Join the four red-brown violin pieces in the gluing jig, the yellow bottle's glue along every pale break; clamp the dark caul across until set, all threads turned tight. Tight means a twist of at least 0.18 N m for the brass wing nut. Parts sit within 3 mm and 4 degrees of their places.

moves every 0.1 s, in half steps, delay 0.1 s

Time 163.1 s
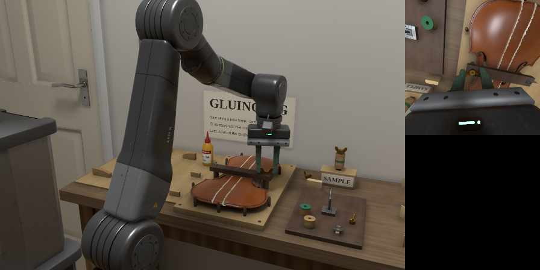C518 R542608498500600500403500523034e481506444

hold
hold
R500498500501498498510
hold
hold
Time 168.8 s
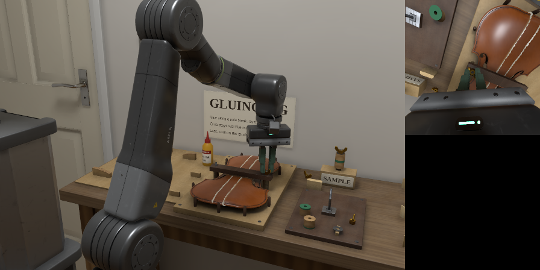C518 R542608498500600500400500499013e481506444

R500498500500548500500
R500498500501546498500
R500498500501532498500
hold
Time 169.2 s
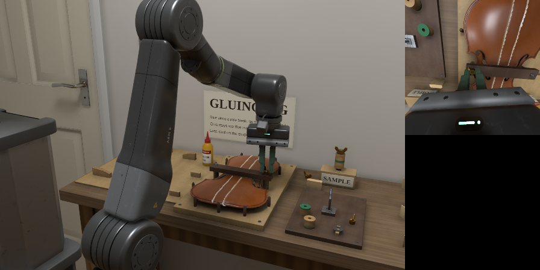C518 R542608498500600500405500531013e481506444

hold
R498498499500502500517
hold
hold
hold
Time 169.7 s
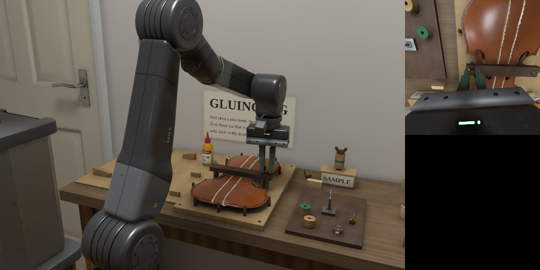C518 R542608498500600500405500532027e481506444

hold
hold
R501482498
R501462498500498500515
R504452501501484498500
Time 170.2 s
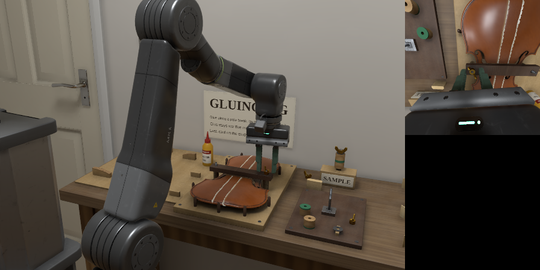C518 R542607498500600500406500533030e480506443

R510456507499466498500
R524466517497444497500
R536478525495428494500
R545490532493420494500
